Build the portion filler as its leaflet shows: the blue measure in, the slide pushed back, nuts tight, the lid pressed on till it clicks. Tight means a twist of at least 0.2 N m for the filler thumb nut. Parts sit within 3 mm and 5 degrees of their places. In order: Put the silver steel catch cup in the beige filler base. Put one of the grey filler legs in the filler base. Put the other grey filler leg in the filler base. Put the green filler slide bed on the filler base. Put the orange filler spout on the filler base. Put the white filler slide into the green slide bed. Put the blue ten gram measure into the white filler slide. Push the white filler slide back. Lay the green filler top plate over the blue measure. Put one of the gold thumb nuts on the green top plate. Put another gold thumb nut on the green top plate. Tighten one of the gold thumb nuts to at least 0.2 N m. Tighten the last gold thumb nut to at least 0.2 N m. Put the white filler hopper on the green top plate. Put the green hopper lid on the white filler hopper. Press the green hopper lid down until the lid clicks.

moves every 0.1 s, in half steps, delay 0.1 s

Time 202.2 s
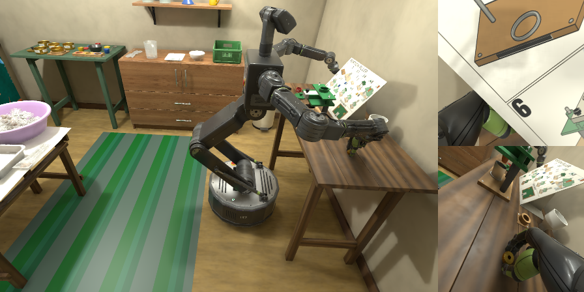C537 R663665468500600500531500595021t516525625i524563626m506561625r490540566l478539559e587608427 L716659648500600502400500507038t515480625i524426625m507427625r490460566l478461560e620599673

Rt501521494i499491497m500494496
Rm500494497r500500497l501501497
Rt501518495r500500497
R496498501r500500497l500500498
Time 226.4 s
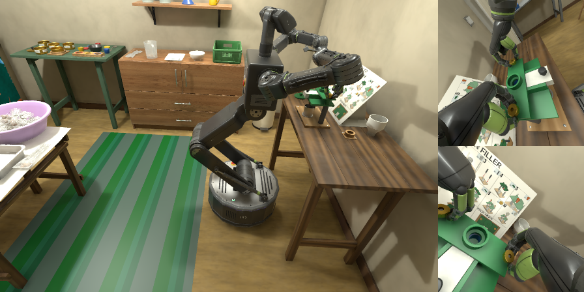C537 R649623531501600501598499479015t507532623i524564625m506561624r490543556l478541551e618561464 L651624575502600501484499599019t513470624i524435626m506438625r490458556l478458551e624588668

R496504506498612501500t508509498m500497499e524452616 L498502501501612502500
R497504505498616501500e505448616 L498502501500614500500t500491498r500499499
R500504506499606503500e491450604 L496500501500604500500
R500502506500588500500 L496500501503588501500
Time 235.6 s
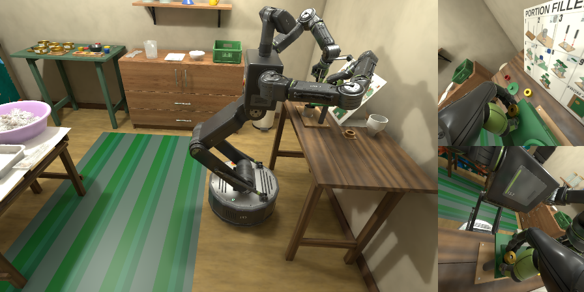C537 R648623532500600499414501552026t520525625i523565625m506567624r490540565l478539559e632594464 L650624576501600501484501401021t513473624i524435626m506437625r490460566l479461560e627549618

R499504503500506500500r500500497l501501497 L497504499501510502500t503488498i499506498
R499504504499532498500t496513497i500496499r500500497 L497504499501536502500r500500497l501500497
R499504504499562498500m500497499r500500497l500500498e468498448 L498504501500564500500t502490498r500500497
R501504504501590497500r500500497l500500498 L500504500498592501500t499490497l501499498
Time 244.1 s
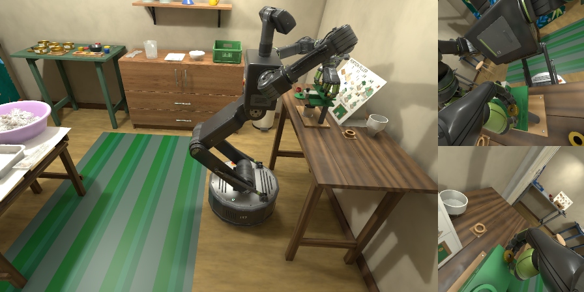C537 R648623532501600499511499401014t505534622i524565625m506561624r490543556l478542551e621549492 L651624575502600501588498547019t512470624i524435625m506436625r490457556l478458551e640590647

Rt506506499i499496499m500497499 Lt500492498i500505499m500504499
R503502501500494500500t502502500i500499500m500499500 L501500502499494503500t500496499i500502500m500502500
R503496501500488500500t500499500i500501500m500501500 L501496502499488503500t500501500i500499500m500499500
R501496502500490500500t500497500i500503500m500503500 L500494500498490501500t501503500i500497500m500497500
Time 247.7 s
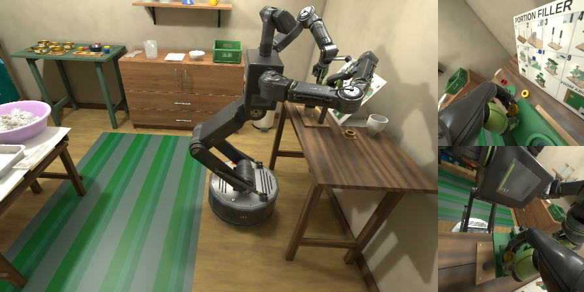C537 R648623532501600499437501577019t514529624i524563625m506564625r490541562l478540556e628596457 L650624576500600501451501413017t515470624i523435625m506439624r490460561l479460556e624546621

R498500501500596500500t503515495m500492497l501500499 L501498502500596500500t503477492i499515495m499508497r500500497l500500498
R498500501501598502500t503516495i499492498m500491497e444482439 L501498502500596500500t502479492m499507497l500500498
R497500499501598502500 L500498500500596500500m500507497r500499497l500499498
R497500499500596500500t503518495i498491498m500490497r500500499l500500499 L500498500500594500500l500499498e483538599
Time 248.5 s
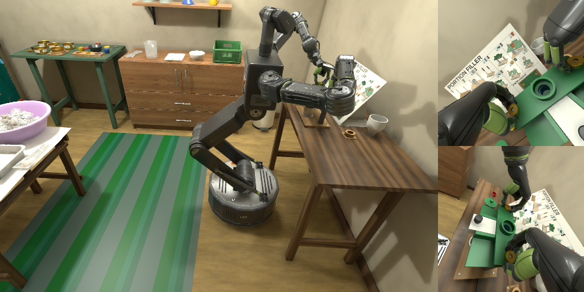C537 R648623532500600500560500580018t515530624i524563625m506564625r490541559l478540554e611586441 L650624576501600502404500528017t514470624i524436626m506439625r490459556l478459551e618562660

R497502499500592500500t503523492i498489496m500488495r500501499 L500498500501590502500t503477492i497516495
R497502497498588501500t503525491i497488496r500500499l501501499 L499498498501586502500
R497502499498586501500e536444564 L499500498500586500500t503474490i498518494m500509496e509566527
R497502499498588501500t504526490i497487495m499487494r500500499 L499500498500586500500t503471488i498519493m500511495e529584516
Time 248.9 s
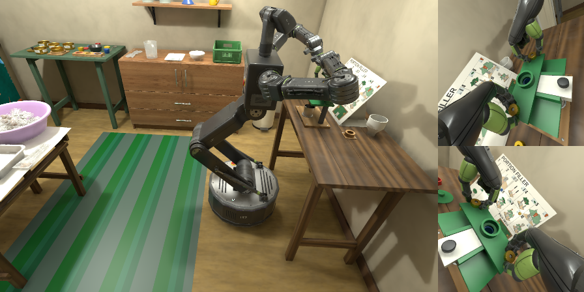C537 R648623532500600501597499526018t515530624i524563625m507564625r490542558l478541553e617575450 L651624576501600502441499581017t515469624i523435626m506439625r490457556l478458551e617575669

R497502497498592501500t504528489m499486494 L497500499500590500500t502479492i498515495m500507497e542586499
R497502497498594501500 L497500499502594499500
R496502499498596501500t504530488i498485495m499486494r500501499l500500499e519432601 L497500499502596499500t502476491i497517494m500508496
R496502499498598501500e493412606 L497500499502598499500t501473489i497520493m500510495
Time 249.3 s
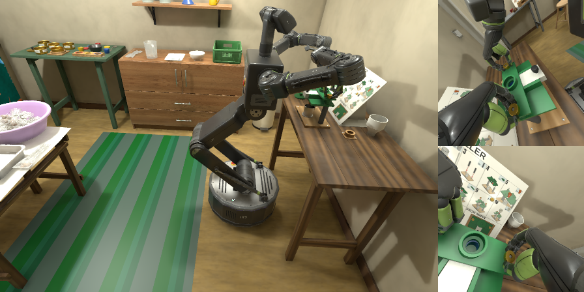C537 R649623533501600501587499451018t515530624i524563625m506564625r490542558l479541552e623563469 L652624575502600500513499599017t517469624i524434626m506440625r490457556l478458551e626589666

R497502497496598501500t505531487m499485493r500501498e480416604 L496500499502598499500t501471487i497521492m500511495
R497502497499598503500e481440595 L496500499502598499500
R497502497498592501500 L496498499502592499500t502470487i496523492m499513495
R497502497498576501500 L494498500504576499500
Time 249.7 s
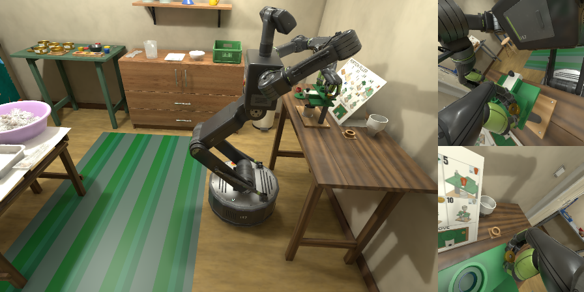C537 R649623533502600500541500409017t515530624i525562625m505563625r490543556l478541551e621550488 L652624575501600499569500572016t516468623i525434626m506440625r490457556l478458551e637592652

R496502499499552503500 L494498502504554499500e523490456
R496502499499526503500 L495500504504528499500t499469487i497524491m501510495
hold
Lm501508496
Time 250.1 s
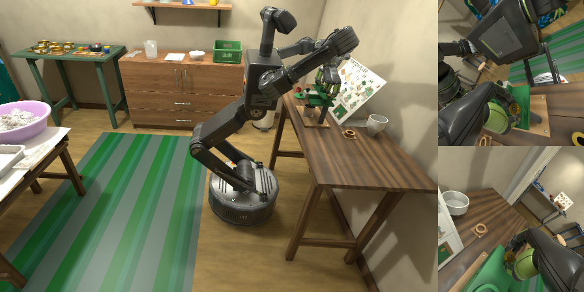C537 R649623532501600500511500401017t515530624i525562625m505563625r490543556l478541551e622550492 L651624574501600498588500547015t519469624i523434626m506443624r490457556l478458551e640591647

hold
R496500499498496501500t503518494i498492497m500492497 L496498508504498499500t497482494i499514496m500504498
R495500497498488501500t500502500i500499500m500499500 L496496508504490499500t500498500i500501500m500501500
R495498497500486500500t500498500i500502500m500502500 L494496508504488499500t500502500i500498500m500498500
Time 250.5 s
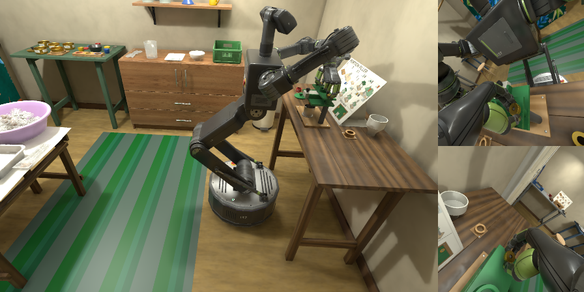C537 R649623532502600499513499401018t515530624i524563625m505563625r490543556l478541551e622550491 L651624574500600499587500549016t519469624i523434626m506442625r490457556l478458551e640591647

Rt499497500i500504500m500504500 Lt500504500i499496500m500497500
R496500501499486503500t499493500i500508500m500509500r500499502l500499502 L496498506503486497500t499508499i499492499m500488499r500501502l500501501
R496500501498462501500t498493499i500508500m501507500r500497503e493496485 L497498505503460497500t498509500i500493499m501486499r500501504l501502503e479490532
R496500501500432500500t498493500i499505500r500497504l500498505 L499498504502432499500t497505500i501498499l501502506
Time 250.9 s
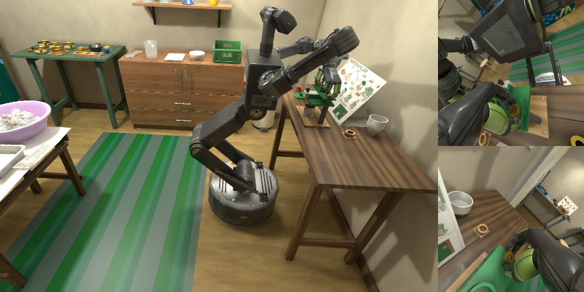C537 R649623532501600499525499403030t516525624i525569625m505570625r490542557l478541552e621549489 L651624575501600500581499559031t518476624i522428626m506433625r490458557l478459551e637590651

R496500499500408500500t499494500r500499506l500499503 L499498503502410499500i501501500m500497501r500501506l500501503e451488567
R497500497500396500500 L498500501502396499500m500501501r500500504l500500502
R497500497500394500500t499500500i500501500r500500505l501500504e479524406 L498500501499394498500r500499503l500500502e439476563
R497500497500394500500t500510499i500498499m500497499r500500502l501500503 L498500501497400499500r500500502
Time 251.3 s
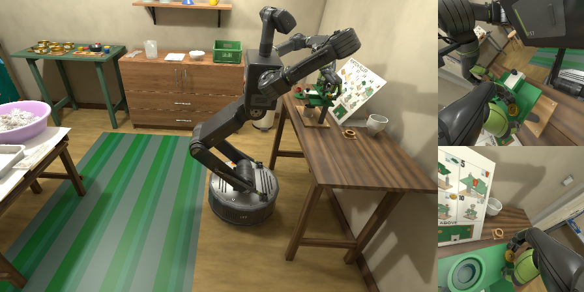C537 R648623532501600500581499441039t515518624i524573625m506572625r490540564l478539556e617552473 L651624576501600502525498597037t516479624i524427626m506427625r490459563l478460556e626587665

R497500497500392500500t501519497i499493499m500493498r500500498l501500500e471552388 L497498499497416499500
R501500496500394500500t502526494i499488498m500489497l501500497 L499498498500440500500l501500502
R501500496502398499500t500493501i500502501m500504501r500500502l500500501 L499498498500470500500r500501501
R501500497503402501500t499487502i501506501m500507502r500500502l500500502e467568420
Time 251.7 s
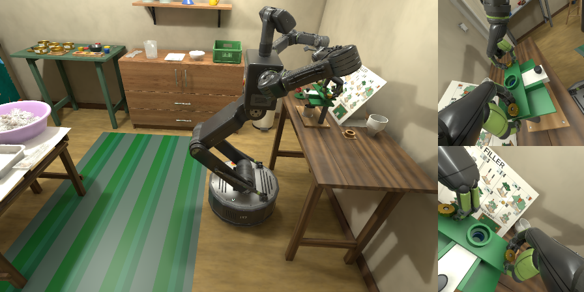C537 R648623532501600499599499517020t516532622i523567624m506567623r490540563l479539556e610565450 L651624576502600501471499596037t516479624i524427626m506428625r490459565l479460558e620583670

R500500500501410502500t499486502i501506501m500507502r500500502 Lr500501501l500501501
R500500500500414500500t499493501i501505501m500502501r500500501l500500501 Lr500500501
R500502500502416499500t500498501
R500502500501414502500t500502500e525576487
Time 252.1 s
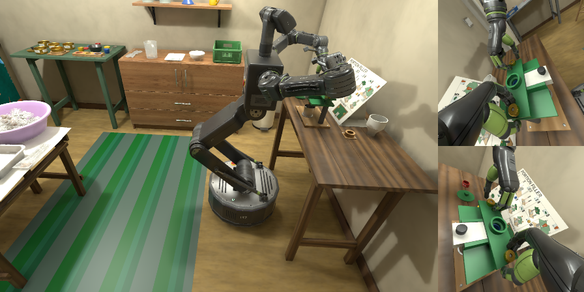C537 R648623532501600499566500575040t515518625i524574625m506573625r490540566l479539559e607577441 L651624576502600501470500595037t516479624i524427626m506428625r490460566l478461560e620583670

R500502500501414502500t500507500i500496500m500496500e544588504
R500502500501420502500t500507500i500494500m500495500
R496502499499430503500t500506500i500494500m500495500
R494502500499456503500t500505500i500494500m500495500
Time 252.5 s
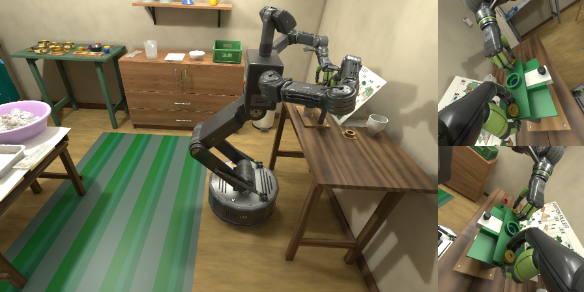C537 R649623532501600500505500600028t515525625i524570626m506568626r490540566l479539559e615590443 L651624576502600501470500595037t516479624i524427626m506428625r490460566l478461560e620583670

Rt500505500i500494500m500495500
R496502499t500505500i500494500m500494500
R497502499499502503500t500501500i500493500m500500499
R497502499499520503500t500502499i500498499m500498499
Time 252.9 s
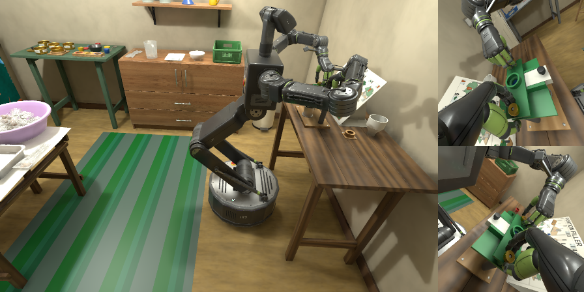C537 R649623532501600500498500600022t515528625i524565626m506565626r490540566l479539559e616591444 L651624576502600501470500595037t516479624i524427626m506428625r490460566l478461560e620583670

R497502499499542503500t501514496i499494498m500493497r500500499l500500499
R497502497499564503500t503527490i498489496m500487495r500500497l500500497
R497502499499582503500t504531488i497486495m499485494l501500497 Lt499496500i500505500m500505500
R497502499498588501500t505532487i497484495m499483493r500500497 Li500506500
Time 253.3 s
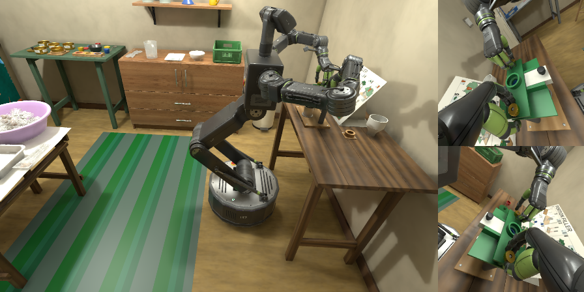C537 R648623532500600500533500594018t514531624i525563625m506565625r490540564l478539557e611587441 L651624576502600501470500595037t516479624i524428626m506428625r490460566l478461560e620583670

R497502499500590500500t506533486i497484494r500500497l501501498 Lt500496501i500506500m500505500
R497502499500590500500r500500497l501501498e505452521 Lt500497501i500506500m500505500
R498502501499590503500m500483492r500500497l500500498 Lt500496500i500501500m500505500
R499502498499592503500t512532485m500482492r500500497l500500498 Lt500494500m500505500
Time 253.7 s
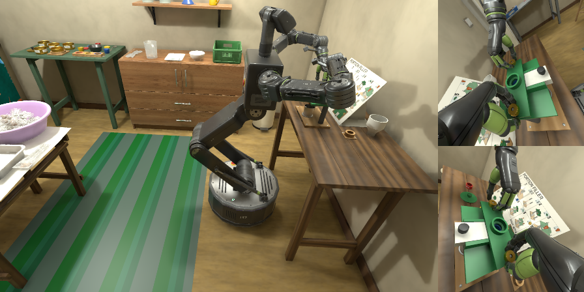C537 R648623532501600500584499554016t508532624i525562625m506565625r490540561l479540555e612578445 L651624576502600501470500595025t515474625i524433626m506435626r490460566l478461560e620582670

R499502496499592503500t516533486i496486495l500500498e536442568 L498500501500502500500t500494499m500501499
R499502496498592501500t517532486r500501498l500501498 L497500499500520500500t500495499m500500499
R499502498498592501500 L497500499502542499500t500495499i499505499m500504499
R499502498499592503500t517532485i496485494m497481492r499501499l500501499 L499500498502564499500t501483495i499512497m500511497r500500498l501499498
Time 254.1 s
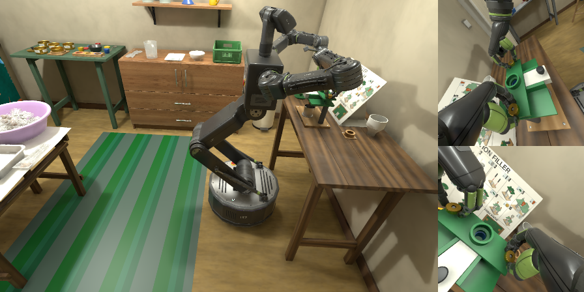C537 R648623533501600500598499483016t508532623i525561625m508565625r491541558l479541552e620566460 L651624576502600501485500599021t515469624i524431626m506436625r490460566l478461560e622584669

R499502496499592503500e526458590 L499500496500580500500t503472489i498518494m499516493r500500497e538520468
R497502497498590501500t519533485r499501499l500501499e503438592 L499500496501586502500t502468485i498521493m499516492r500500497l501500497
R497502497498592501500e487430593 L494500496503588501500t502469486i497521493m499513494r500500497l501500497
R494502496498592501500t521534485r500501499e482438590 L491498497502590499500r500500497
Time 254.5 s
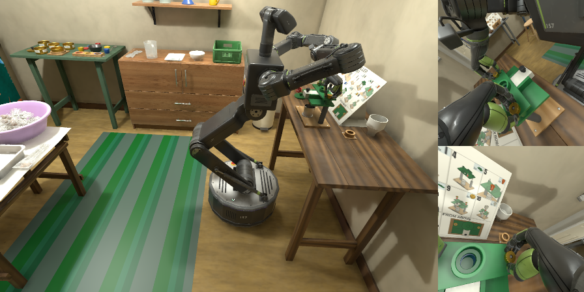C537 R649623533502600500574499432015t506532623i526560624m505564625r490542557l478542551e622554479 L652624575502600500537499593014t518466624i524432626m505443624r490460563l479461557e631588660

R497500499500590500500t522534484i495485494m501485493r500502499 L491500499502590499500t499470486m500508496r500500497l500500498
R499500503500580500500t523533484i495483493m501488494e506490555 L491500499503578501500t497469486i498523493m501506497r500500497l500500498
R501500504500564500500t524532484i495482493m501492496e502492544 L490500501503562501500i499521493l500500498
R506500506500538500500 L491500503502538499500t493469486i499523492m501503498r500499497l500499498
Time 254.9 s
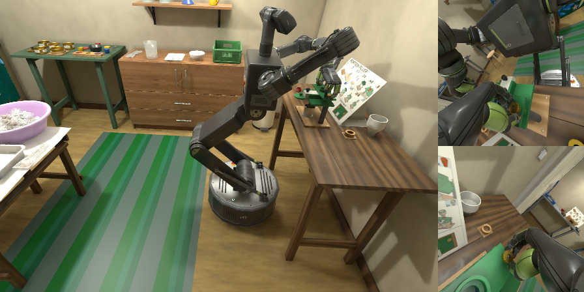C537 R647623531501600499522499402008t506535622i525562625m506556622r490543556l478542551e621549491 L652624574502600500582499557013t522467624i522432626m505447623r490460559l479460554e639590648

R506500506t512528488i496486495m500493497 L491500505502516499500t491469486i500521493l500499498
Lt490469485i500522492
Rt512528488i497483494m499491496
Ri498483494 Lt494474489i499517495m500501499r500499499l500499499
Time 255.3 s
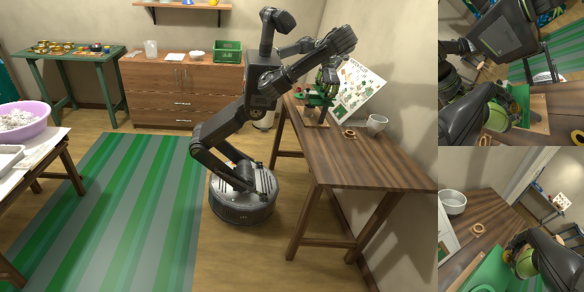C537 R647624531501600498512498401002t503541620i523562625m506555622r490543556l478542551e621549493 L652624574502600500588499548013t523468624i524432626m506447623r490459557l478459552e640590646

R506496506502494499500t514516494i499488496m500497498r500499502l500499501 L492498509503496501500t496490497i499507499
R506494506502488499500t511497501i500500499m501508502r500499503l500499503 L492496509501490502500t500501500i499499500m500499500r500500501l500500501
R506494506502490499500t511483504i500509501m501517504r500498508l501497506 L492496509500492500500t500503500i499497500m500497500r500501501l500501501
R505494509502492499500t512481504i500510501m501517504r500499505l501499505 L492496509502494499500t500504500i499495500m500495500
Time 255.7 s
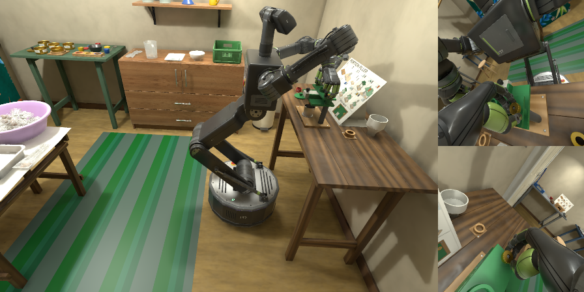C537 R648623531501600499517499401008t503538621i524563625m506559623r490542558l478541553e621549492 L652624574501600499585499552016t523470624i523431626m505446623r490459557l478459552e639591648

R503496508502474499500t512483504i500509501 L492496509502476499500t496510500i500490499m501482501r500500502l501501502
R497500503500450500500t508500501i500495500m500495500r500499504l500500503e490496476 L492496509502452499500t495508500i500490499m501479501r500500506l501501504e474492542
R492500503500438500500t503503501i500494500m500494500 L489496506502428499500t494505500i501492499m502479502l500501503e459488560
R494502502498438501500t500502500i500494500m500494500 L494496502499408498500i501502500m501492501r500501503e447484568
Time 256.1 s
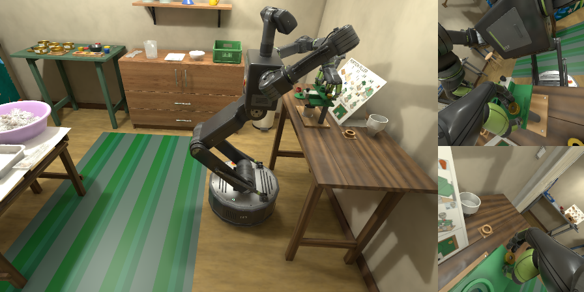C537 R649623532502600500541499409029t517524624i524570626m506568626r490540565l478539558e619548487 L651624575502600501569498572039t519479624i523421625m506427624r491460561l479460555e634589656

R498502501500458500500i500497499m500494500 L501498502499400498500i501507500m500502501r500500502l500500502
Rt498501499i500498499m500499499 L501498502498400501500t499500500r500500502
Rt499512497i499493498m500495497r500500499 L500496500498414501500i500504500m500504500
Rt501525492i498487496m499490495r500500497l501500497 L497496499497432499500r500500502l500500502e464474525
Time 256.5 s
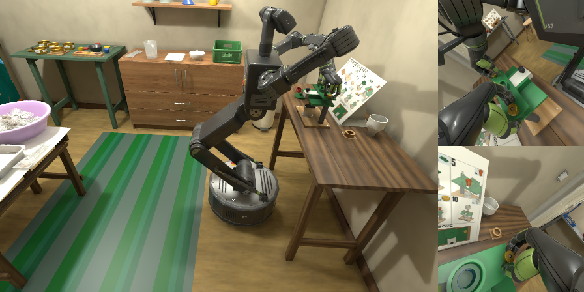C537 R649623532502600500562499422024t516526624i524566625m506564625r490540566l478539559e618549483 L651624576501600501504499600038t516479624i524427625m506426625r491460565l478461557e623585668

Rt503532487i498483494m499485493 L497482499499460498500
Rt503530488r500500497 L496468501
R497500499r500500497l501501498 L498470520500498500500l501500501
R497500499500502500500m500485494l501501498 L500480544
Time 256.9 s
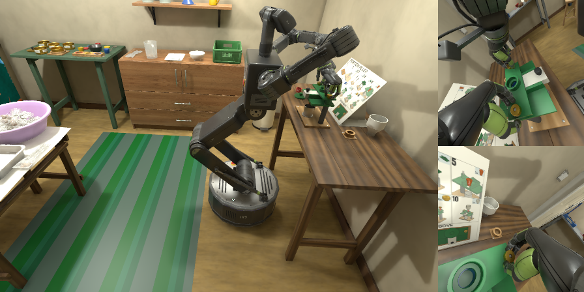C537 R648623532502600500562499421017t516531623i525563625m506563624r490540563l479539556e618548483 L651620577502600501480499598037t516479624i524428625m506427625r490460566l478461559e619582670

R497500499500516500500r500500497l500500498 L500488574
R497500499500532500500l500500498 L499494597
R497500499500548500500i496485495r500501497l500500498 L497510609t499500500e427536552
R497500499501560502500 L491526606e423536547
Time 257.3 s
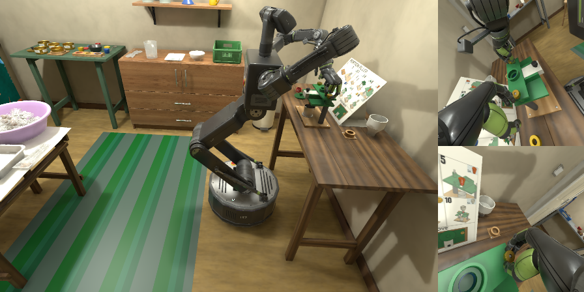C537 R648623533502600500548499413017t513531623i525563625m507564625r490540560l479540553e619548487 L652618594502600500480500598037t516479624i524428625m506427625r491460566l479461560e607588681

R497500499501558502500t508529488m499484493r500501498l500501498 L485542600
R495502497500546500500 L482556590
R495502497500528500500t514529488m498482492r500501498 L483572580
R493500498 L485582568
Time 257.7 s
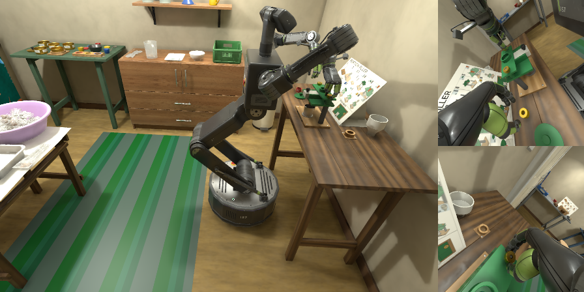C537 R649623533502600499512499401017t507531623i524562625m508565625r490541557l478541551e621549492 L649632618502600500480500598037t515479624i524428625m506427625r491460566l479461560e590598689

Rt517530488r499501499l500501500 L489592548
L493594530
Rt518530487m497482491r500501499 L496576514
L497550503
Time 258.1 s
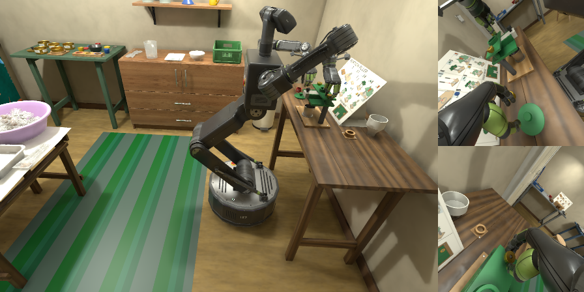C537 R649623532502600499512499401017t507531623i524562625m508565625r490542556l478542551e621549492 L648650626501600501480500598037t515479624i524428625m506427625r491460566l479461560e583602690

Rt519530487m498482492 L497524499
Ri497484494m500486494 L499508498
hold
hold
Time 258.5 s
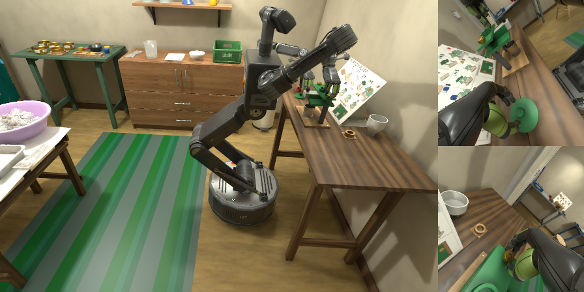C537 R648623532501600499512499401016t511531623i525563625m507562624r490543556l478542551e621549492 L648655626501600501480499598037t515479624i524428625m506427625r491460566l479461560e583603690

Rt517531487i496483494
hold
Rt518531486
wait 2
Rt518531486i496482493
hold
L501498496
hold
L501498497
Rt518531486i495481493
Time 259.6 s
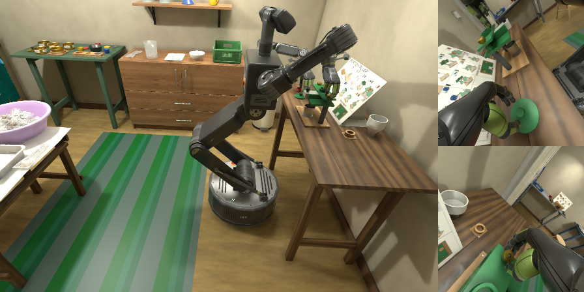C537 R648623532501600499512499401017t512531623i525564625m507562624r490543556l478542551e621549492 L648655626501600501480499598037t515479624i524428625m506427625r491460566l479461560e583602690

hold
Rt511518494i497489496m499492497
Rt501502500i500499500m500499500
Rt500498500i501502500m500502500
R502500499t501496500i501504500m500504500
Rt503492500i500507500m500507500r500499502l500499501
Rt504492501i499507500m500508500r500499504l501498503
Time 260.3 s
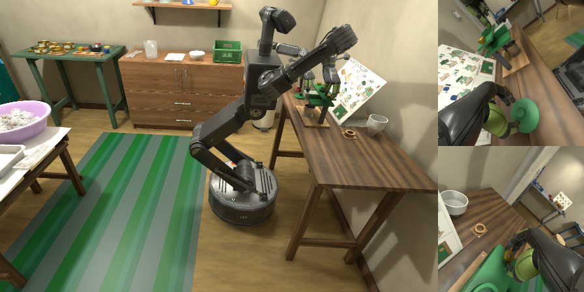C537 R648623533501600499511499401026t512527623i526568625m506567625r490542556l478542551e621549492 L648655626501600501480499598037t515479624i524428625m506427625r491460566l479461560e583602690

Rt504493501i498503500r500498507l501497504
Rt504494501m500501501l501499505
hold
Rt503497501r500500502l500500503
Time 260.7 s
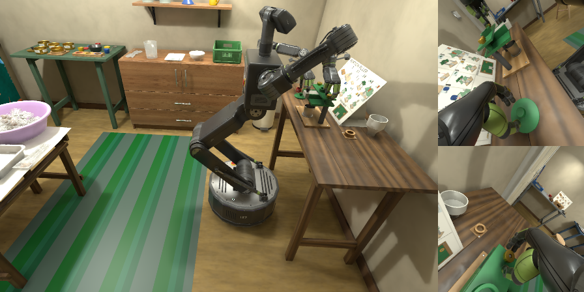C537 R648623533501600500511499401036t516521624i524571625m506571626r490540564l479539558e621549492 L648655626501600501480499598037t515479624i524428625m506427625r491460566l479461560e583602690

Rr500500502
Rr500500502l500500502
R499492498t501499500r500500502
R499474498e485486505
R505460496t499502500e471472508
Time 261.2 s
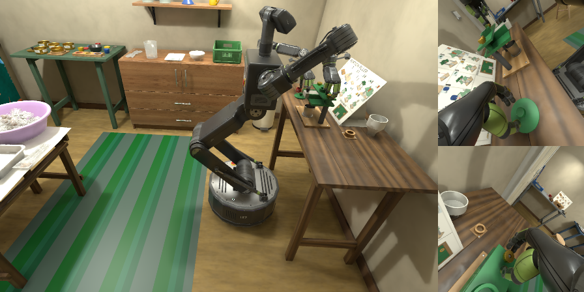C537 R649620533501600499511499401036t517520625i524571625m506571626r490540566l479539559e620548492 L648655626501600501480499598037t515479624i524428625m506427625r491460566l479461560e583603690

R516456492500496500500t498503500e472474505
R539466485500490500500t498491500i500511500m500512500e492492494
R571492474500484500500t499478500i500523500m500524500e515514487
R595518468500476500500t500471500i500529500m500530500e528530484
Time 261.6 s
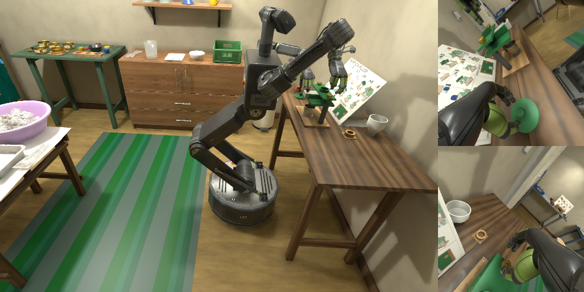C537 R657615530501600499518499402057t515511625i524583626m507583626r490540566l479539559e618546491 L648654626502600501480500598037t515479624i524428625m506427625r491460566l479461560e583603690

R603530467500466500500t500479499m500520499e532536481
R601534468499456498500e527536474
R590532472501448497500e518532466
R578526474501442497500
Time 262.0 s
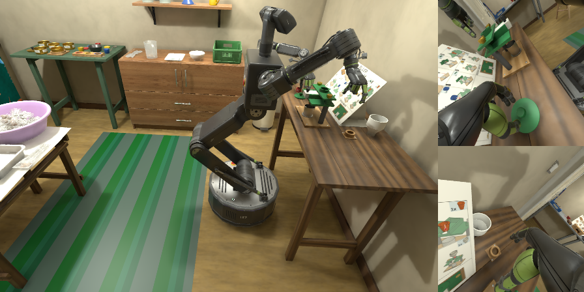C537 R679622523500600500547500412096t515491624i524603625m507603625r490540566l479539559e623554485 L648655626501600501480499598037t515479624i524428625m506427625r491460566l479461560e583603690

R566522478501438497500
R559520480501438497500
R553518482499440498500
R547516484499440498500e499526454
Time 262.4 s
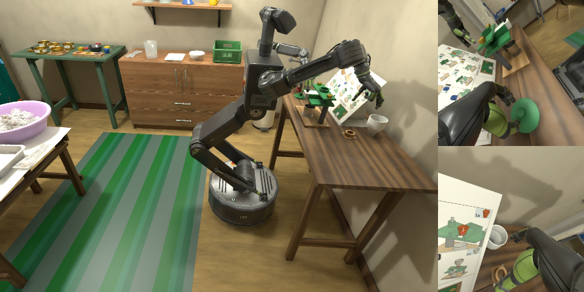C537 R693626518500600499581500441096t515491624i524603625m507603625r490540566l479539559e625560475 L648655626501600501480499598037t515479624i524428625m506427625r491460566l479461560e583603690

R545516485501438497500e497528454
R544516485502438499500e497534454
R544518485502438499500e501540460
R544518485501440497500
